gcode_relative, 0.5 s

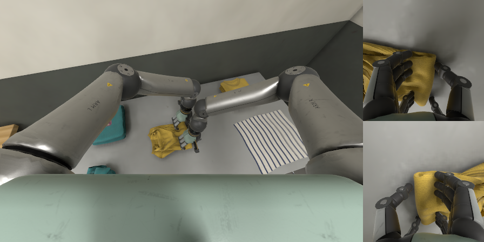R 387 -41 822, -3 14 -99, -26 95 14, 46, tips 0 -33 145, 23 31 146, 0 31 147, -23 31 147. L 511 -2 822, -4 14 -99, 27 -95 -14, 46, tips 0 33 145, 23 -32 147, 0 -31 147, -23 -31 147. Base. Head 0 60. Camera 121 -1 1549, 50 0 -87, 0 -100 0

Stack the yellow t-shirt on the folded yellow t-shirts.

T1 G91 G1 X0.0 Y3.1 Z0.7 A0.0 B0.0 C0.0 S16.9
T1 M100 (thumb) 0.0 20.9 -5.0
T1 M100 (index) 0.0 -11.3 -1.7
T1 M100 (middle) 0.0 -12.7 -2.4
T1 M100 (ring) 0.0 -13.0 -1.7
T2 G91 G1 X-0.6 Y3.0 Z1.0 A0.0 B0.0 C0.0 S6.7
T2 M100 (thumb) 0.0 -27.1 -8.0
T2 M100 (index) 0.0 14.9 -3.0
T2 M100 (middle) 0.0 15.3 -3.2
T2 M100 (ring) 0.0 14.7 -3.0
